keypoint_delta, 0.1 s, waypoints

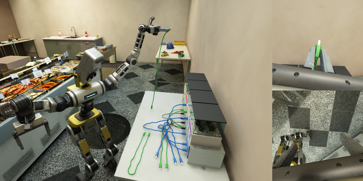R -499 549 573, 0 100 0, -68 0 -74, 110. L 244 131 1318, 91 4 -40, -40 0 -91, 14. Base. Camera 911, -1 45 89, 100 2 0

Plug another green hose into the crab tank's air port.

R499500501 L496558496505497513493497487 B500500500
